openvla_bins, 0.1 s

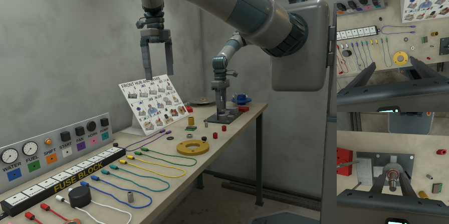R 303 -18 1344, 9 97 24, -65 24 -72, 46. L -31 -146 909, 9 97 24, 56 -25 79, 128. Base. Camera 394, -9 -97 -24

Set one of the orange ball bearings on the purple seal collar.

128 128 128 128 128 128 113 128 128 128 128 128 128 255 128 128 128
